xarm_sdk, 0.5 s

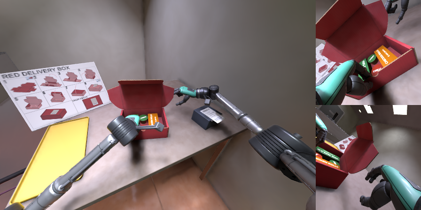R 690 -224 917, 30 53 -79, 39 69 61, 44, tips 15 17 125, 24 76 126, 6 76 126, -10 40 66, -21 39 60. L 503 12 879, 18 -2 -98, -98 5 -18, 0, tips 15 -43 124, 22 -54 125, 7 -54 125, -10 -43 56, -22 -41 51. Base. Head -10 26. Camera 164 -16 1271, 80 -16 -58, -17 -98 3
right.set_servo_cartesian([690.2, -224.1, 917.3, 142.6, 0.0, 150.7])
right.set_gripper_position(390)
right.move_thumb(15.2, 16.9, 124.6)
right.move_index(23.6, 76.0, 125.7)
right.move_middle(6.1, 75.8, 125.6)
right.move_ring(-10.3, 40.1, 66.2)
right.move_little(-21.2, 39.0, 59.7)
left.set_servo_cartesian([502.9, 12.3, 879.1, -169.7, -0.5, -92.8])
left.set_gripper_position(0)
left.move_thumb(14.6, -42.6, 123.6)
left.move_index(22.2, -53.7, 125.0)
left.move_middle(6.5, -53.9, 124.8)
left.move_ring(-10.1, -43.1, 55.7)
left.move_little(-21.9, -41.5, 50.6)
base.move(0.0, 0.0, 0.0)
head.move(-10.2, 25.7)

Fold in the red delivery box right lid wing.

right.set_servo_cartesian([690.8, -204.3, 917.3, 142.6, -0.1, 150.7])
right.set_gripper_position(392)
right.move_thumb(15.5, 16.6, 123.7)
right.move_middle(6.1, 76.0, 125.6)
right.move_ring(-10.3, 40.2, 65.5)
right.move_little(-21.6, 39.1, 59.8)
left.set_servo_cartesian([502.9, 12.3, 867.6, -170.6, -0.2, -92.8])
left.move_thumb(21.2, -81.5, 99.8)
left.move_index(19.2, -34.2, 115.3)
left.move_middle(4.4, -34.8, 113.7)
left.move_ring(-10.2, -43.4, 55.5)
left.move_little(-21.5, -41.5, 50.6)
base.move(0.2, -0.1, 0.0)
head.move(-10.0, 25.8)
